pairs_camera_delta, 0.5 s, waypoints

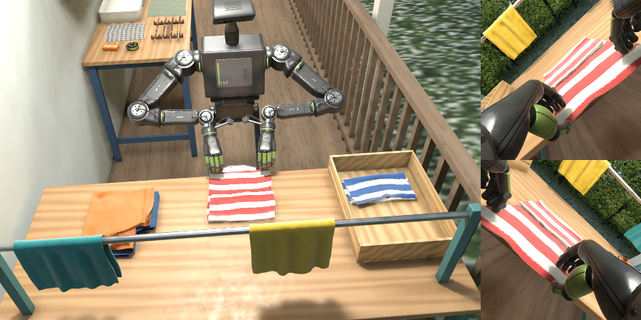R -95 32 1907, 9 88 47, 22 44 -87, 27, tips 15 26 125, 21 68 125, 4 68 126, -12 68 122, -27 71 109. L 97 17 1911, -1 88 47, 12 -47 88, 27, tips 15 -26 124, 21 -68 125, 4 -68 125, -13 -68 122, -28 -70 109. Base. Camera 2119, -3 -75 -66

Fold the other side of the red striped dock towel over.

R: position x=+0 y=+2 z=-1 rotation rx=+0.1 ry=+0.0 rz=+0.0 grip=+1 thumb thumb_x=+0 thumb_y=+0 thumb_z=-1 index index_x=+0 index_y=+0 index_z=+0 middle middle_x=+0 middle_y=+0 middle_z=+0 ring ring_x=+0 ring_y=+0 ring_z=+0 little little_x=+0 little_y=+0 little_z=+0 | L: position x=+0 y=+2 z=+0 rotation rx=+0.1 ry=+0.0 rz=+0.1 grip=-1 thumb thumb_x=+0 thumb_y=+0 thumb_z=+0 index index_x=+0 index_y=-1 index_z=+0 middle middle_x=+0 middle_y=+0 middle_z=+0 ring ring_x=+0 ring_y=+0 ring_z=+0 little little_x=+0 little_y=+0 little_z=+0 | base forward=-39 left=+0 turn_left=+0.1
